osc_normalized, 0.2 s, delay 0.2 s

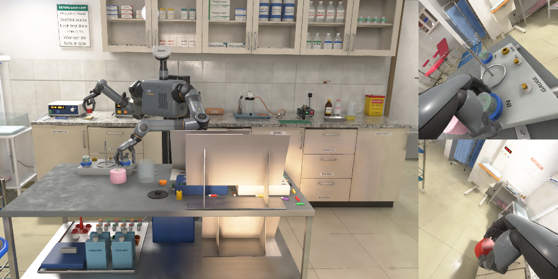R 87 -677 223, 0 0 -100, 45 -90 0, 32, tips 17 21 123, 26 70 125, 6 69 125, -14 43 57. L 602 122 65, -1 2 -100, -73 68 2, 63, tips 17 -7 124, 27 -87 125, 6 -87 124, -13 -40 67. Base. Camera 2041 1393 656, -86 -45 -24, -46 89 2

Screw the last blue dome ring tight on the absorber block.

[0.000, 0.000, 0.000, 0.000, 0.000, 0.000, 0.63, 0.000, 0.000, 0.000, 0.000, 0.000, 0.000, 0.000, 0.000, 0.000, 0.000, 0.000, 0.000, 0.002, -0.004, 0.002, -0.006, 0.003, 0.570, -0.06, 0.000, -0.007, 0.000, -0.001, 0.011, 0.000, 0.000, 0.016, 0.000, 0.000, 0.000, 0.000, 0.000, 0.000, 0.000]
